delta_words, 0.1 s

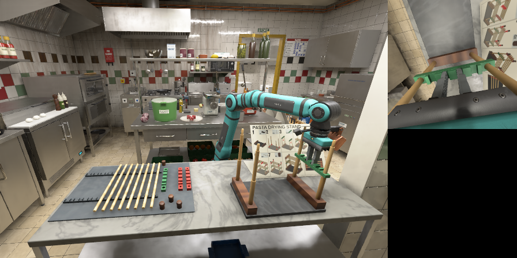R 525 397 685, 0 100 0, -10 0 100, 22. Base. Camera 589, 0 34 94, 100 0 0

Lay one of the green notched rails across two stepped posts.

R up 15 tipaway 0
